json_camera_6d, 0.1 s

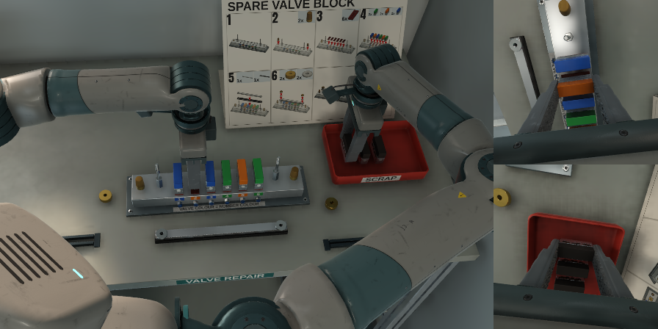R 234 -44 1260, -6 56 83, -11 -83 55, 53. L -111 13 1145, -6 56 83, -11 -83 55, 53. Base. Camera 1854, 5 -56 -83
{"right": {"position": [0.234, -0.044, 1.260], "rotation": [-0.992, 0.058, -0.109, -0.109, -0.827, 0.552], "gripper": 0.053}, "left": {"position": [-0.111, 0.013, 1.145], "rotation": [-0.993, 0.059, -0.107, -0.108, -0.828, 0.550], "gripper": 0.053}, "base": [0.000, 0.000, 0.000]}

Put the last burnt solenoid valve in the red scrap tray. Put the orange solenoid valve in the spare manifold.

{"right": {"position": [0.234, -0.038, 1.269], "rotation": [-0.993, 0.059, -0.107, -0.108, -0.830, 0.547], "gripper": 0.044}, "left": {"position": [-0.111, 0.014, 1.146], "rotation": [-0.993, 0.058, -0.107, -0.108, -0.829, 0.549], "gripper": 0.044}, "base": [0.000, 0.000, 0.000]}
